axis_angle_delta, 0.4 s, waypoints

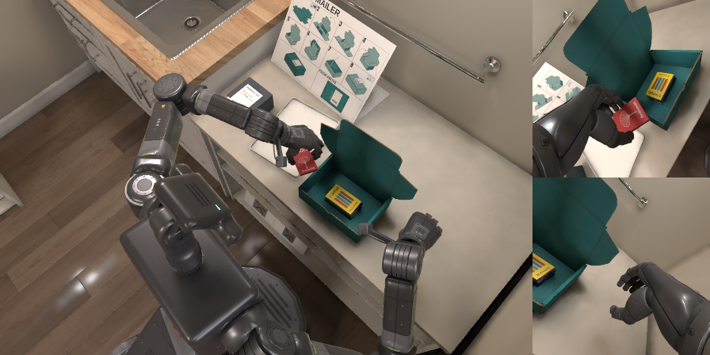R 500 -226 954, 17 4 -98, 96 22 18, 40, tips 15 19 124, 21 75 126, 3 74 125, -13 75 121, -28 77 109. L 451 127 933, -1 -1 -100, -92 39 0, 51, tips 15 -13 125, 21 -79 125, 4 -79 126, -12 -74 121, -28 -83 109. Base. Camera 65 -318 1979, 22 40 -89, 78 -63 -9

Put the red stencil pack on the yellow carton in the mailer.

right position: 0.0 -0.1 0.0; rotation: 0.98 -0.16 0.13 0.1; gripper: 4.1; thumb: 0.0 0.0 0.0; index: 0.0 0.0 0.0; middle: 0.0 0.0 0.0; little: 0.0 0.0 0.0
left position: 2.6 -10.8 -5.5; rotation: 0.03 0.00 1.00 22.4; gripper: 3.6; thumb: 0.1 -1.5 -0.1; index: 0.0 1.0 -0.1; middle: 0.0 0.5 -0.1; ring: 0.0 0.0 0.0; little: 0.0 -0.1 0.0
base: 0.0 0.0 0.0
